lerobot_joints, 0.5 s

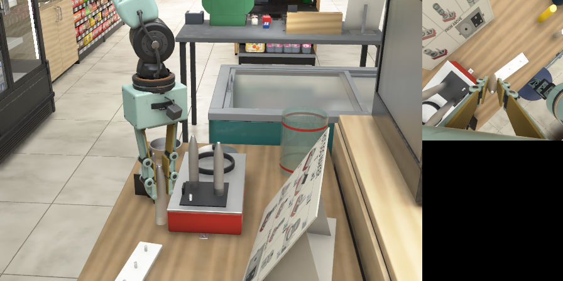R joints 73 30 127 -1 23 -106, 201 -560 186, -1 0 -100, -57 82 0, 26. Torso joints 151. Camera -834 -767 774, 91 8 -41, 8 -100 -1
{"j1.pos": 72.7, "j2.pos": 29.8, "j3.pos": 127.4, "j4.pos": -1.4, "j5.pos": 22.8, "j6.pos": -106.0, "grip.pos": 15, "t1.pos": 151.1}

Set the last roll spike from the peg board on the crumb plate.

{"j1.pos": 69.1, "j2.pos": 30.6, "j3.pos": 122.7, "j4.pos": 0.2, "j5.pos": 26.4, "j6.pos": -126.3, "grip.pos": 0, "t1.pos": 151.1}
